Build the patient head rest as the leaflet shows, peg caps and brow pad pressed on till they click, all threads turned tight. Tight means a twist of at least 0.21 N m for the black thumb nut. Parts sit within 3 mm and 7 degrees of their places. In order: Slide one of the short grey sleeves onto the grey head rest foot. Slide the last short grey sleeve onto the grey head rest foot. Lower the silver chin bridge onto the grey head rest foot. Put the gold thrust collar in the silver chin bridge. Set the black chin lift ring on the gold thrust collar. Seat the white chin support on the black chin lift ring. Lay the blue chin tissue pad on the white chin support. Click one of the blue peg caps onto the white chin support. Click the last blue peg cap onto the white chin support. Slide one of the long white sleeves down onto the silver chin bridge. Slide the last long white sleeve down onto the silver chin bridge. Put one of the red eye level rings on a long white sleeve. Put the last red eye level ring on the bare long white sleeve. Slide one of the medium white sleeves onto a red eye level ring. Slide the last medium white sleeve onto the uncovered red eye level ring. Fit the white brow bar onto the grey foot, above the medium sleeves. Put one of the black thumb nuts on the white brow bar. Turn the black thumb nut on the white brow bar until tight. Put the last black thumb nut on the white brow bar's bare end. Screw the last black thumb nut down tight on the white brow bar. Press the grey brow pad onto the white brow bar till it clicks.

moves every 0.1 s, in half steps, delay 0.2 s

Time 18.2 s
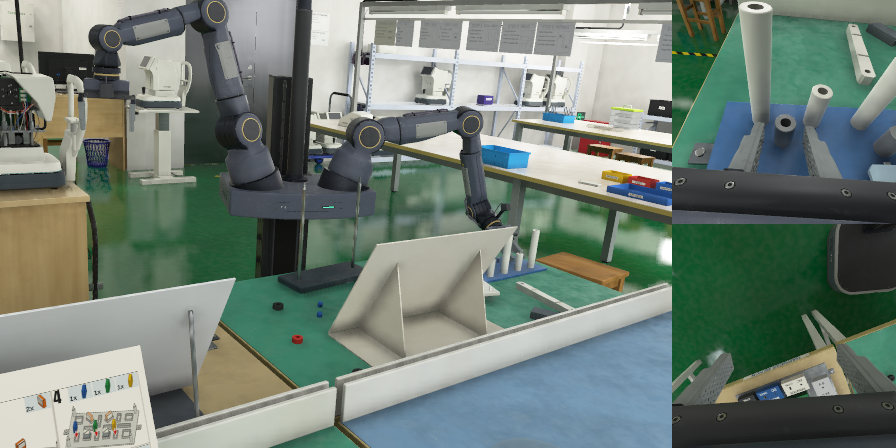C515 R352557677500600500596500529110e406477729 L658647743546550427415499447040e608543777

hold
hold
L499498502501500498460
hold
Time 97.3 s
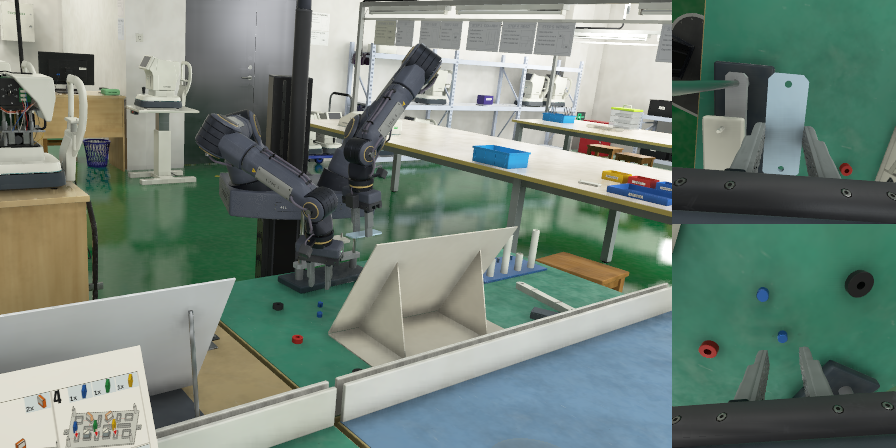C515 R499640633506597525404499527031e430551648 L523616679512599509565500424039e558500709

L452490492
L470494496
L484496500
hold
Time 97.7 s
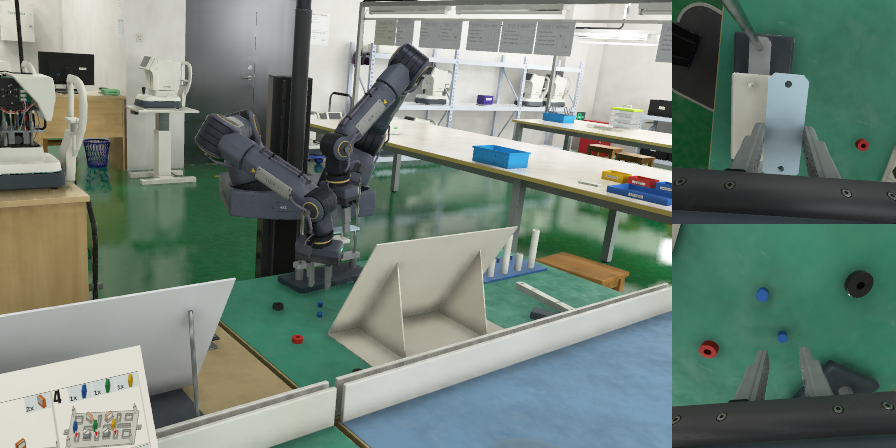C515 R498640633506597525404499527031e430551648 L510614676512599510565499424039e548501703

hold
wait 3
L503500503
hold
hold
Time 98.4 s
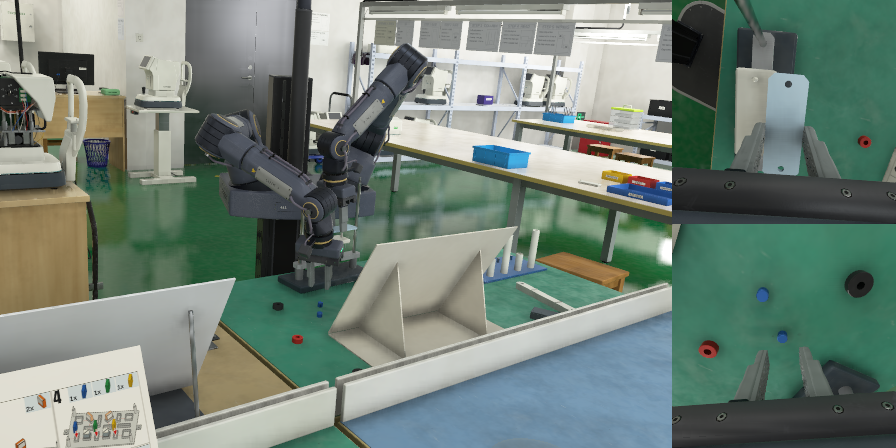C515 R499640633506597525404499527031e430551648 L508613676512599510565500424039e547501703

hold
L491504514
L480510528
L472516534
L471520536502500501500e481510485
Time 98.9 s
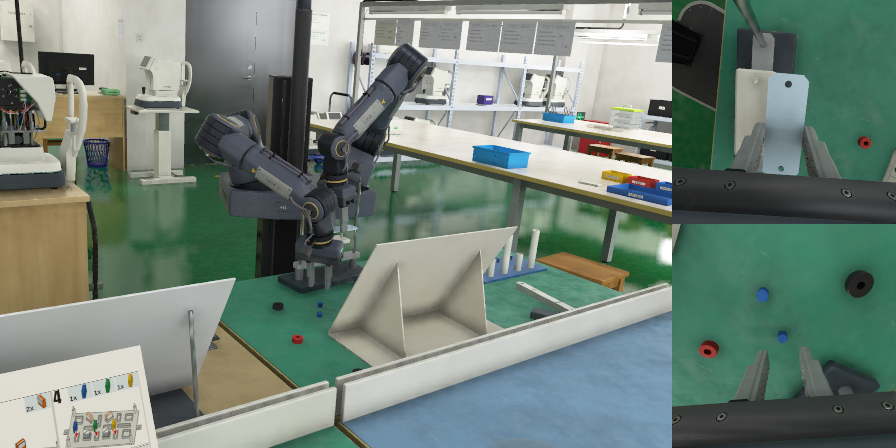C515 R499640633506597525404499527031e430551648 L508614677512599509565500424039e547501703

L481522526e488514483
L491520511e491514485
L497518503e494514488
L500514503e498512490
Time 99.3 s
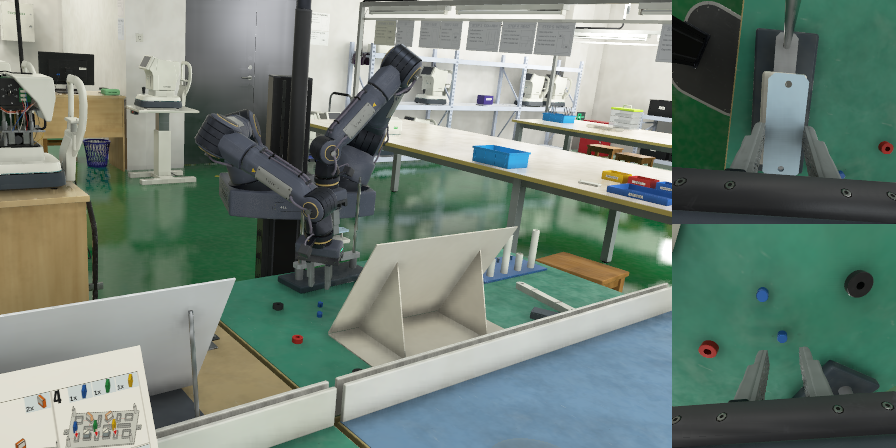C515 R498639633506597525404499527031e430551648 L503618683512599510565500424039e543502700

L500508503
hold
hold
hold
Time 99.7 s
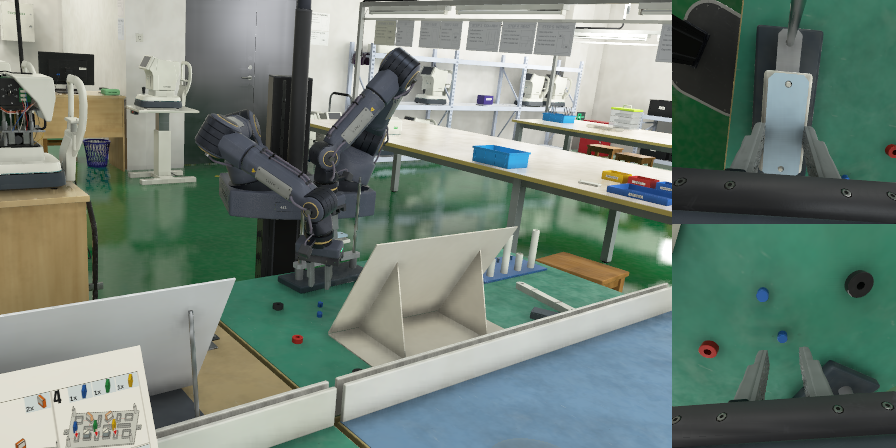C515 R499639633506597525404499527031e430551648 L502622684511599510565501424039e542504698

R502508504 L502502501
R504520508 L502504501
R504536511 L500506503
R504546514 L500506503500498500513
R504540511 L499504502
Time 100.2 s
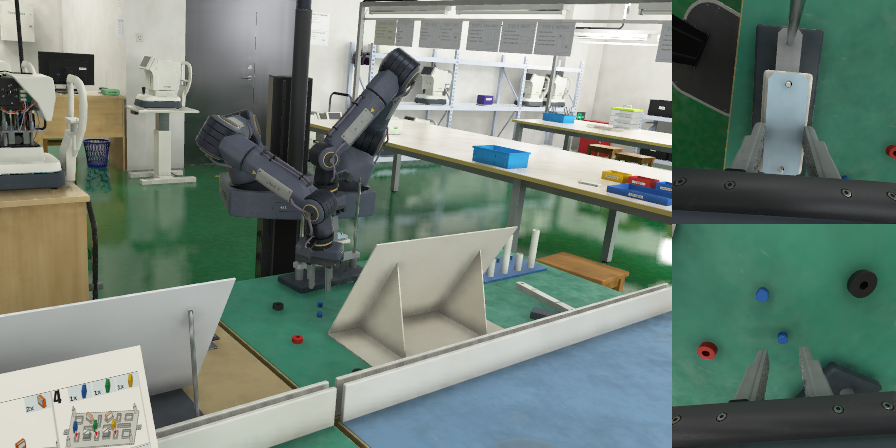C515 R499642633506597525404499527031e430552648 L502622684511599510565501424039e542504698

R502532510
R501520508
R502514507
hold
